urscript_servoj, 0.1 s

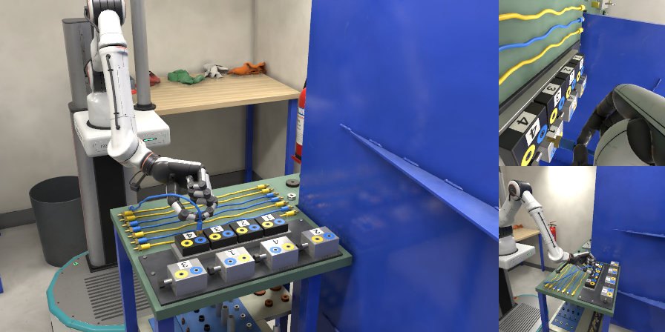R joints 6 39 112 -44 -59 -30, 761 86 124, 88 0 -47, 0 100 0, 0, tips 26 55 155, 26 74 158, 10 64 89, -14 61 79, -31 60 72. Torso joints 590. Base. Camera 1834 -303 787, -82 40 -41, 43 90 2
servoj([0.0975, 0.6843, 1.9595, -0.7638, -1.0324, -0.5278])
rq_move(255)
set_thumb([0.026, 0.055, 0.155])
set_index([0.026, 0.074, 0.158])
set_middle([0.010, 0.064, 0.089])
set_ring([-0.014, 0.061, 0.079])
set_little([-0.031, 0.060, 0.072])
set_torso([0.590])
set_base([0.000, 0.000, 0.0000])

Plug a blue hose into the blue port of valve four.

servoj([0.0862, 0.7022, 1.9514, -0.7449, -1.0324, -0.5427])
set_thumb([0.026, 0.067, 0.149])
set_index([0.029, 0.060, 0.149])
set_ring([-0.015, 0.061, 0.079])
set_base([0.000, 0.000, 0.0003])
